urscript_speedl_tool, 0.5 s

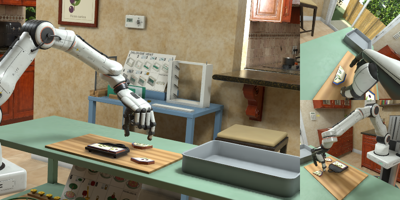R -17 496 2048, 2 100 -1, 88 -2 -47, 58, tips 21 12 177, 22 120 178, 9 62 105, -14 57 94, -30 55 84. Base. Camera 569, 1 17 99, 100 -6 0

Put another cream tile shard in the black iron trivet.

speedl(in_tool([0.033, -0.002, 0.009, -0.01, 0.00, 0.33]), a=5)
rq_move(148)
set_thumb([0.000, 0.000, 0.000])
set_index([0.000, 0.000, 0.000])
set_middle([0.000, 0.000, 0.000])
set_ring([0.000, 0.000, 0.000])
set_little([0.000, 0.000, 0.000])
set_base([0.000, 0.000, 0.000])
